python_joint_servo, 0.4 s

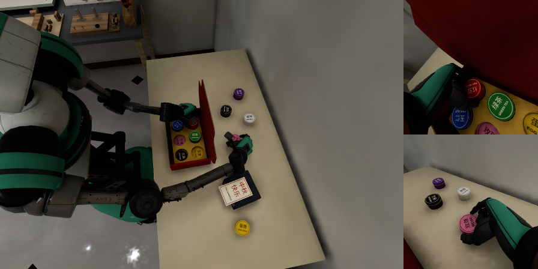R joints 68 15 -53 37 92 -48 -8, 685 -53 37, -18 57 -80, 95 30 0, 38, tips 15 10 125, 15 83 126, 7 43 74, -10 40 66, -21 39 59. L joints 28 1 -35 104 -26 -108 79, 504 74 54, 12 -9 -99, -61 -79 0, 33, tips 15 -14 124, 15 -79 125, 6 -45 63, -10 -42 56, -22 -42 51. Torso joints 238. Base. Camera 455 -387 854, 9 43 -90, 98 -19 1
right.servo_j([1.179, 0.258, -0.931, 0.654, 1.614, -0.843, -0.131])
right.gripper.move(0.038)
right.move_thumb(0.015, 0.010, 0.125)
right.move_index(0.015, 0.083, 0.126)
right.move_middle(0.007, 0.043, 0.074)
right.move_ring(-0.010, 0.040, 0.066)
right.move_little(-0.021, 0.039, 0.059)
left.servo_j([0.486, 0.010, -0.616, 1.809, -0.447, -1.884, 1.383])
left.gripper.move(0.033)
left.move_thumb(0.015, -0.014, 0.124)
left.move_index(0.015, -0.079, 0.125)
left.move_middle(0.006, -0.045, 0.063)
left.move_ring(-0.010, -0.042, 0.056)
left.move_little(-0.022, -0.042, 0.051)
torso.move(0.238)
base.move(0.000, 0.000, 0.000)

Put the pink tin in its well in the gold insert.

right.servo_j([1.178, 0.252, -0.930, 0.642, 1.613, -0.839, -0.140])
right.gripper.move(0.033)
right.move_thumb(0.015, 0.013, 0.125)
right.move_index(0.015, 0.079, 0.126)
right.move_middle(0.007, 0.044, 0.073)
left.servo_j([0.465, 0.015, -0.618, 1.786, -0.450, -1.847, 1.402])
left.gripper.move(0.019)
left.move_thumb(0.015, -0.016, 0.124)
left.move_index(0.015, -0.077, 0.125)
left.move_ring(-0.011, -0.043, 0.056)
